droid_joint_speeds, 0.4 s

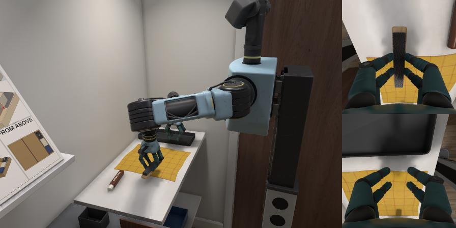R joints 19 19 -25 102 26 -110 -153, 443 -182 75, 0 0 -100, -100 -4 0, 34, tips 19 -25 131, 19 25 131, -19 25 131, -19 -25 131. L joints 84 32 -113 98 -99 65 67, 438 115 69, -1 0 -100, 100 -3 -1, 16, tips 19 16 130, 19 -16 131, -19 -16 131, -19 16 131. Torso joints 791. Base. Camera -37 970 702, 37 -85 -37, -92 -39 -3

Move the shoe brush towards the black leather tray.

[0.00, 0.00, 0.00, 0.01, 0.00, 0.00, 0.00, 0.69, 0.000, 0.000, 0.000, 0.000, 0.000, 0.000, 0.000, 0.000, 0.000, 0.000, 0.000, 0.000, -0.19, -0.92, 0.16, -1.19, 0.23, 0.11, -0.18, 0.99, 0.000, 0.000, 0.000, 0.000, 0.000, 0.000, 0.000, 0.000, 0.000, 0.000, 0.000, 0.000, 0.000, 0.000, 0.000, 0.000]
